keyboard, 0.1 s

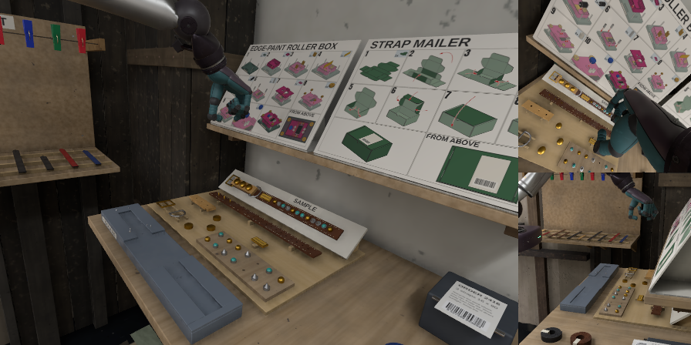R -67 106 727, 0 100 0, 75 0 66, 21, tips 16 21 106, 17 72 107, 6 43 74, -10 40 66, -21 39 60. Base. Camera 402, 2 30 95, 100 -8 0

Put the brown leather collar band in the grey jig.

> f9 s1
